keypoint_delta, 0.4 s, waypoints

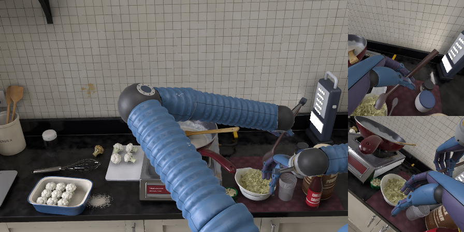R 308 922 1011, -27 96 10, -12 -13 98, 50, tips 15 9 144, 23 74 142, 6 74 142, -10 74 137. L 408 831 1186, 63 72 29, 55 -15 -82, 0, tips 14 -35 144, 23 -48 142, 6 -44 141, -10 -56 137. Camera 1049, -1 53 85, 100 3 0

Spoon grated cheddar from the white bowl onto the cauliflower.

R494517500501500496500499505t500500500i501500500m500501500 L485527492527463515528464515t501485498i498512495m500503498r500502499
